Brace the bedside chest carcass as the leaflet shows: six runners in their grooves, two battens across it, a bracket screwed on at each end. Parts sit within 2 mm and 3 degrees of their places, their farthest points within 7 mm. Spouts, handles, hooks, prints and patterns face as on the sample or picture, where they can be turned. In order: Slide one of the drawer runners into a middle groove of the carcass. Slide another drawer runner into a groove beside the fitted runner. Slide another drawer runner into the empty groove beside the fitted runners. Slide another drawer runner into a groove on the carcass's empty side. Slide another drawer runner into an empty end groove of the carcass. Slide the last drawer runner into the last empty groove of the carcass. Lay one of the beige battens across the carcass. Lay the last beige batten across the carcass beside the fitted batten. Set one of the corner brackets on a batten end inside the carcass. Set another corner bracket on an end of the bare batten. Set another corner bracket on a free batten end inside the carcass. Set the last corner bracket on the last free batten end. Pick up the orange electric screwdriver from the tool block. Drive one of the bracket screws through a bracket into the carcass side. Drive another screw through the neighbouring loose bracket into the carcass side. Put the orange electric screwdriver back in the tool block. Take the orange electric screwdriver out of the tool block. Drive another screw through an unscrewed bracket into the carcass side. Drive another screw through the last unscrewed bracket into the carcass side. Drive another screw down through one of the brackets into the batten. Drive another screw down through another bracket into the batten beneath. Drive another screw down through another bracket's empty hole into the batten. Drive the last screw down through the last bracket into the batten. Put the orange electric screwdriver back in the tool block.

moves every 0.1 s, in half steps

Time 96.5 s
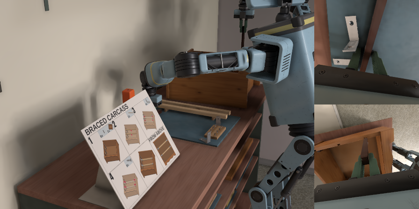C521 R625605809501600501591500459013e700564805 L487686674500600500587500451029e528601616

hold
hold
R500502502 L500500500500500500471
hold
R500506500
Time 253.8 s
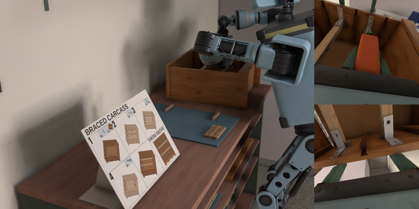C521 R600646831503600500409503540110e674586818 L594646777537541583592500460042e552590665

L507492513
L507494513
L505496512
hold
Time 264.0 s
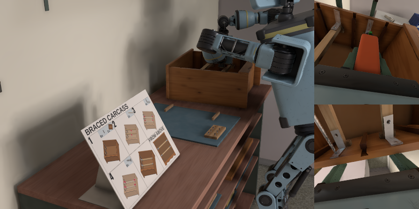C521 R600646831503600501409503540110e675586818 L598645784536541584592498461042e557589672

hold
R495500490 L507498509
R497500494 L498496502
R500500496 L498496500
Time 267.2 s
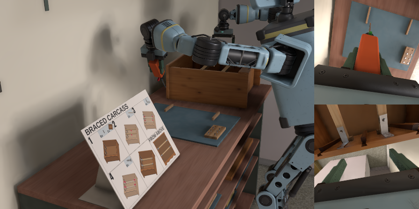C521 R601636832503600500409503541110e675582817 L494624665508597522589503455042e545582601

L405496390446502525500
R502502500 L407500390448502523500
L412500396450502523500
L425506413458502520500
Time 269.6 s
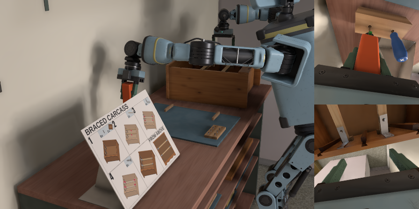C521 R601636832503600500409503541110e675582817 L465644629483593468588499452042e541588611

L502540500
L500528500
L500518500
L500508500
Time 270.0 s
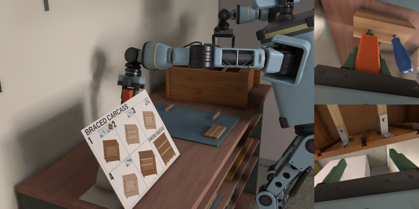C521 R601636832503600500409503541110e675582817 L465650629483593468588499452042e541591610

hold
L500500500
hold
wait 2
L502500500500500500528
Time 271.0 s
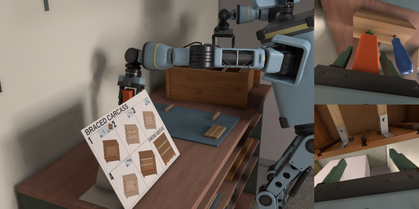C521 R601636832503600500409503541110e675582817 L465651629483593468588499452070e541591611

R491498495500510500500 L500490500
R483496488500522502500 L500476500
R470494477498542504500 L500454500
R457490468496560504500 L500432500
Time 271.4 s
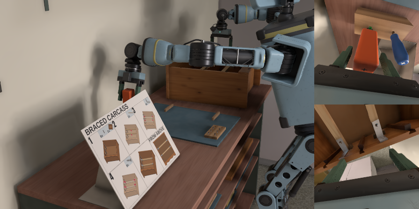C521 R596635829501600499421501562110e672582817 L465643629483593468588499452070e541589610

R444488459494576505500 L504414496
R435486454494586505500 L505402491
R433486452494590503500e451480487 L512396483e511446493
R433486452492592503500e452480484 L518396478
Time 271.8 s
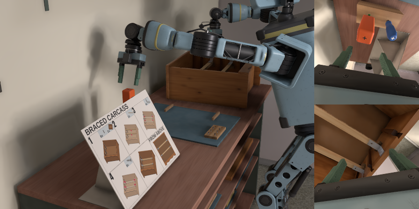C521 R582632819496600496475503597110e662579815 L467621627483593468588499452070e543579610

R433486452490590505500e450480483 L520410474
R433486452488590503500 L518428478
R433484452488590503500 L513454485
R433490452486590501500 L505482491
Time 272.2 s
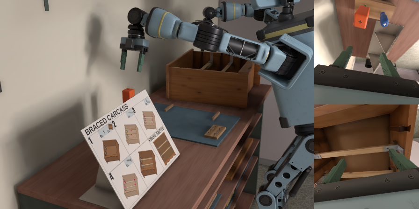C521 R567629808489599493542511590110e651575810 L470608623483593468588499452070e546572606

R431486452484590502500 L502492496
R431486452484590500500
R433486454482590500500e449482467
R433486452480590500500e450482465
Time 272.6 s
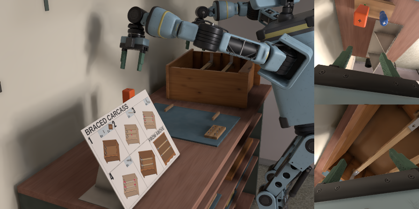C521 R552626797483598490589520541110e640572804 L470607623483593468588499452070e546571606

R433484452480590498500e452484460
R433488452480588496500
R431482454478588498500
R435490454476588496500
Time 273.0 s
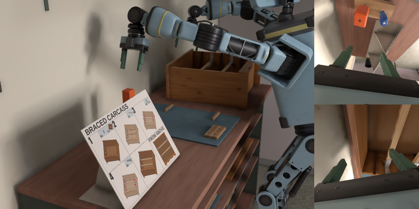C521 R537623787477596488594519473110e628570794 L470607623483593468588499452070e546571606

R433486452474588496500
R433486452474586496500
R440488458476576496500
R450490465478564496500
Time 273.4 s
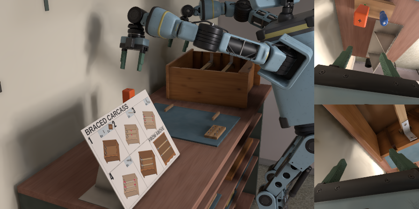C521 R523620777471595485561506421110e617570783 L470607623483593468588499452070e546571606

R465492475484548498500
R479496486490530499500
R489498495494514501500
R496500498
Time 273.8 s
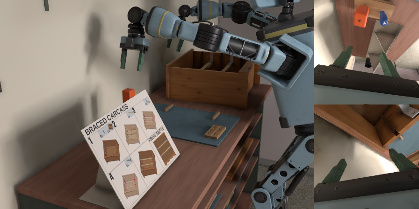C521 R519620774469594485544500410110e613572778 L470607623483593468588499452070e546571606

hold
hold
B500500501
B501504507
B502511519
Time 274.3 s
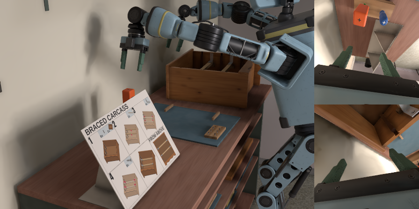C521 R518620773469594484545500411110e612572777 L470607621484593467588499453070e546571605

B502519533
B503526544
B504530551
B504531553
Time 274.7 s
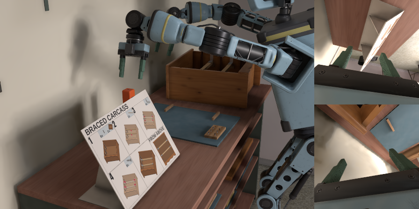C521 R501620744471594480556500417110e594572761 L473607588488593466593499464070e550571582

B503530552
B503527547
R502498502 B503522539
B502516528
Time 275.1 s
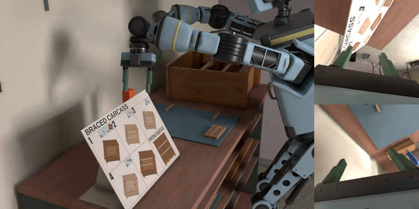C521 R486619710475594477567500426110e575572740 L481608551493593465598499478070e559571557

B501508515
B501504508
B504508516
B508516532
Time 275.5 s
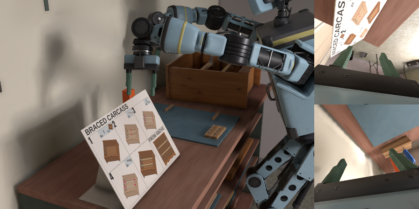C521 R483619701475594475571500429110e570572733 L485607542494593464598499482070e562571549

B512524546
B514529555
B514532560
B513531558
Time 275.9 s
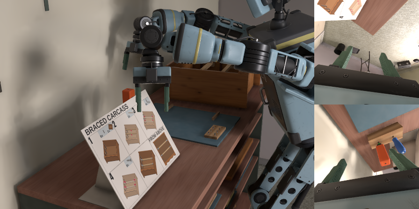C521 R469620660480594472581500442110e551572708 L497608504501593464600499499070e572571525

B512526551
B510520540
B506513525
B502505509
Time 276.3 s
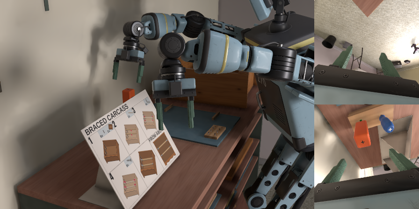C521 R464620629484594470588500452110e539572686 L511608477505593464599499511070e583571508

hold
hold
hold
hold
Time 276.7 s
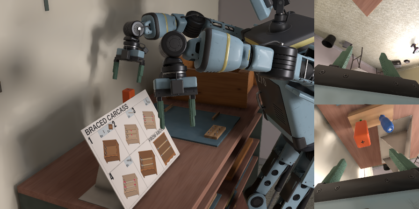C521 R465619630483594469588500452110e539572687 L511607478505593464599499511070e583571508

hold
hold
hold
hold
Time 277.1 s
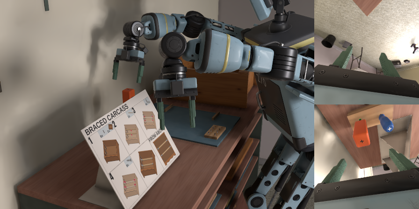C521 R465619630484594469588500452110e539572687 L511607478505593464599499511070e583571508

hold
R500508502
R503516506500502500474
R503522508
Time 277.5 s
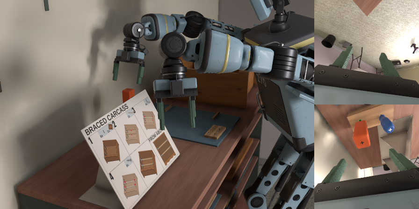C521 R465621630483594470588500452104e539572688 L511607477505593464599499511070e583571508

R503520508
R503518506502500500500
R500512502
R500504500
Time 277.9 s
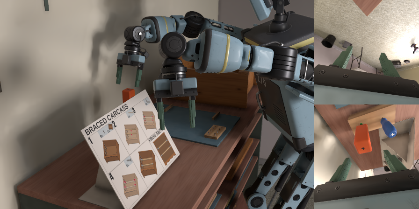C521 R465625631483594470588500452084e539573690 L511607478505593464599499511070e583571508

hold
hold
hold
R498506500
R498514502498502500500
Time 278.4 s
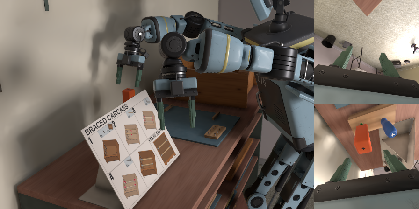C521 R465625631483594470588500452084e539573690 L511607478505593464599499511070e583571508

R498530502
R496544502498500498478
R496558500498500498500
R498564500
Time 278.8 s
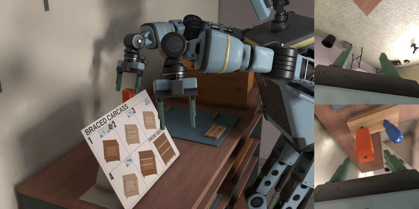C521 R464635632484594469587499451084e537577691 L511607478505593464599499511070e583571508

R500564500
R500558500
R500544500
R502530500
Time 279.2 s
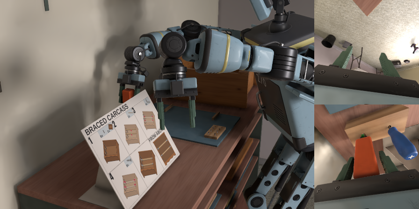C521 R464647632484594469587499451062e536583692 L511607478505593464599499511070e583571508

R500514500
R500506500
R500502500
R500502500500500500460
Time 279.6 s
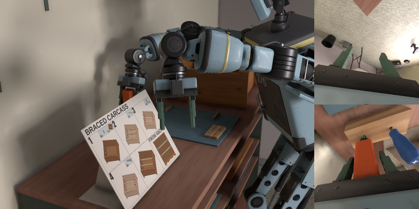C521 R464649631484594469587499451062e536584692 L511607478505593464599499511070e583571508

R500500500500500500460
R500500500500500500460
R500498500500500500460
R500500500500500500490
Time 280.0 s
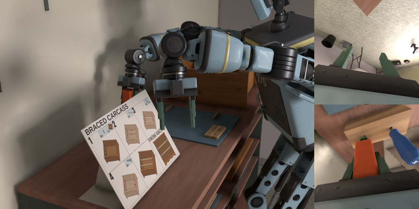C521 R464649631484594469587499451042e536584692 L511607478505593464599499511070e583571508

R500500500500500500490
R500500500500500500490
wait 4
R500492500
R500484500
R500466500
R500450502
